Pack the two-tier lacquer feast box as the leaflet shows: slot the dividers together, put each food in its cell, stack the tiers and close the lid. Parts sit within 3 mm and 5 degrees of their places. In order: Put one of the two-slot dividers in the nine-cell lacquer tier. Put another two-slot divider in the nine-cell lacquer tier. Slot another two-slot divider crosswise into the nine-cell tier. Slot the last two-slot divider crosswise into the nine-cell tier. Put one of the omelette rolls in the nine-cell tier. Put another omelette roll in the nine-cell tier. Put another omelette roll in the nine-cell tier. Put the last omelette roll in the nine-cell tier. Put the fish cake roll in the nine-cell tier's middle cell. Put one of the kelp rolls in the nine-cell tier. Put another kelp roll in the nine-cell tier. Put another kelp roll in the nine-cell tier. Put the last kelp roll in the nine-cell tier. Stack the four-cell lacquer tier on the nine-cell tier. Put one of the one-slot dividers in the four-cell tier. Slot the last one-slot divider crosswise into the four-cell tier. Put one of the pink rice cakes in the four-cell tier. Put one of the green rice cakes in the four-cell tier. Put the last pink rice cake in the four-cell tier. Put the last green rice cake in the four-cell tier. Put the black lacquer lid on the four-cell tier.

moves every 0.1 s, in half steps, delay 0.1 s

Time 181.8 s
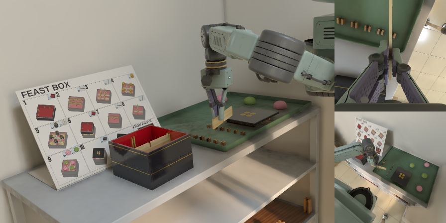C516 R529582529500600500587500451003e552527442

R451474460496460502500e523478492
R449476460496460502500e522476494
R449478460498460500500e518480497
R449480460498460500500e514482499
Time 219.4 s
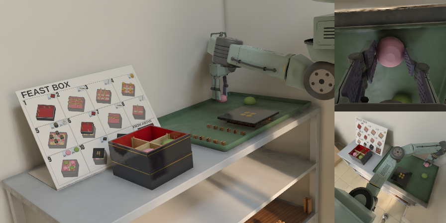C516 R549599664498600501576501565045e546539573

hold
hold
hold
R500496500
R500478500500496500500
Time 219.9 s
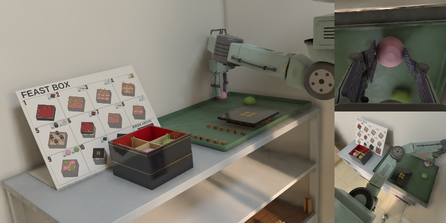C516 R549596664498600501576501565045e547538573

R498454498500494500500e508470495
R495430490502492500500
R493416483500488500500
R485408467500486498500
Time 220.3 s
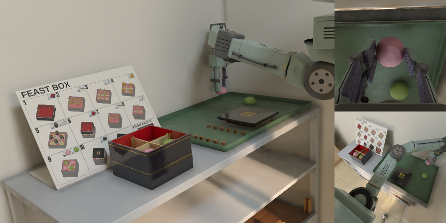C516 R549588663498600502573500568045e547533572

R476408452500486498500
R466422433500486500500e467450439
R459438417498486500500e460452425
R454460407498486498500e453464414
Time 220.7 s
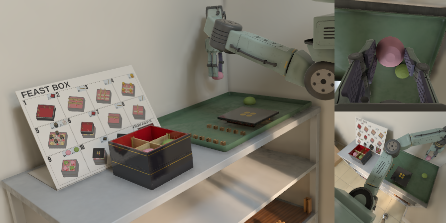C516 R544570654498600502566499575045e543524563

R452478402498486498500e446486408
R449490398498484498500e444506404
R449496398498484498500e452506404
R452500400498486498500e464496401
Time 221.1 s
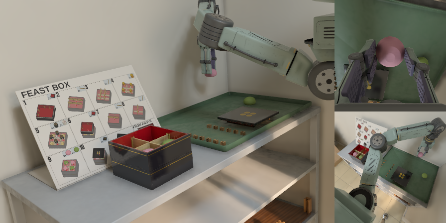C516 R535564634498600502558500582045e532519544

R451502396498486500500
R449500396498486500500
R449502398498486498500
R449502398500486498500e490500401
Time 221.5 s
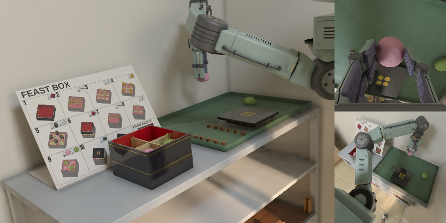C516 R525564612498600501549500587045e526519523

R449502396500484498500e496498400
R451500398498484498500e502498405
R452500400498486498500e505504411
R449500398498486498500e509508411
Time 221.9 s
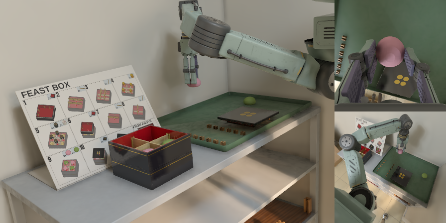C516 R515564591499600501539499592045e524519502

R451500398500486498500e513508415
R451500398500486500500e519506414
R449500398498484500500e521508420
R449500398498484500500e522510428
